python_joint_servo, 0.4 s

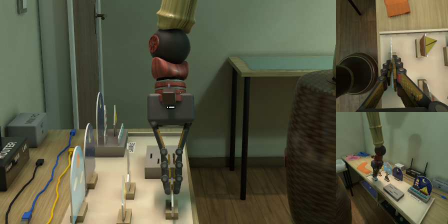R joints -17 20 41 106 61 25 35, 419 227 814, -9 35 -93, 97 23 -1, 2. Torso joints 252. Camera 224 1126 1208, 21 -94 -26, -98 -22 0
arm.servo_j([-0.300, 0.344, 0.718, 1.842, 1.073, 0.429, 0.617])
arm.gripper.move(0.002)
torso.move(0.252)

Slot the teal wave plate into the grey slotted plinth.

arm.servo_j([-0.217, 0.302, 0.650, 1.908, 0.951, 0.476, 0.666])
arm.gripper.move(0.000)
